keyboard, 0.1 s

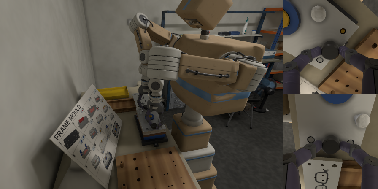R 25 504 796, 0 100 0, -97 0 -25, 26, tips 0 -21 145, 0 22 146. L 64 504 615, 0 100 0, 77 0 -64, 26, tips 0 21 145, 0 -22 146. Base. Camera 605, 0 47 88, 100 0 0

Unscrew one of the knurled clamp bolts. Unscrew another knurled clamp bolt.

R> e12 z6 thumb 0 -2 0 index 0 1 0 L> e11 z7 thumb 0 2 0 index 0 -3 0
